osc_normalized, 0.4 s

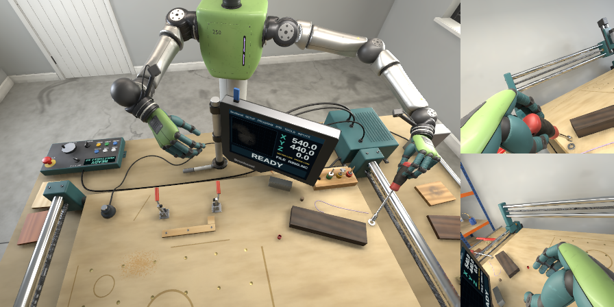R 652 2 387, -29 69 -66, 91 42 4, 41, tips 15 19 125, 21 75 125, 4 74 126, -12 75 122, -27 76 110. L 552 660 228, 60 -34 -72, -78 -4 -62, 23, tips 15 -26 124, 23 -64 125, 6 -64 125, -10 -43 56, -22 -42 51. Camera 1066 165 884, -60 -10 -79, -16 99 -1

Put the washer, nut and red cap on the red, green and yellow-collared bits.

[0.000, 0.000, 0.000, 0.000, 0.000, 0.000, 0.15, 0.000, 0.000, 0.000, 0.000, 0.000, 0.000, 0.000, 0.000, 0.000, 0.000, 0.000, 0.000, 0.000, 0.000, 0.000, 0.001, -0.006, 0.031, 0.000, 0.000, 0.000, 0.82, 0.000, 0.000, 0.000, 0.000, 0.000, 0.000, 0.000, 0.000, 0.000, 0.000, 0.000, 0.000, 0.000, 0.000, 0.000]
